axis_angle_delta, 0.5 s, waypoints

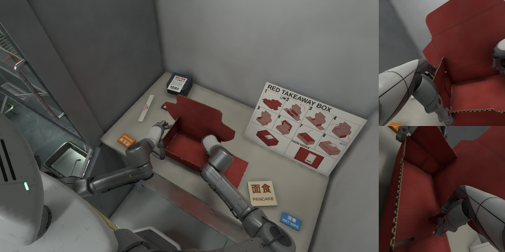R 638 -73 832, 30 1 -95, 54 83 17, 0, tips 17 33 121, 21 47 120, 7 50 66, -11 47 60. L 551 114 891, 40 -9 -91, -86 -38 -35, 104, tips 9 11 133, 25 -115 134, 7 -113 135, -11 -113 131. Base. Camera 119 -300 1827, 48 32 -82, 53 -85 -2

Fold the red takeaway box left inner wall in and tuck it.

right position: 0.3 0.0 0.1; rotation: -0.12 0.99 -0.03 0.1; thumb: 0.2 2.4 -0.9; index: 0.4 -1.8 -1.4; middle: 0.0 -0.1 0.1; ring: 0.0 -0.1 0.0
left position: 0.8 -0.7 -0.9; rotation: 0.60 0.68 -0.41 12.9; thumb: 0.1 -0.4 0.1; index: 0.3 -0.3 -0.2; middle: 0.0 0.0 0.0; ring: 0.0 0.0 -0.1
base: 0.0 0.0 0.0
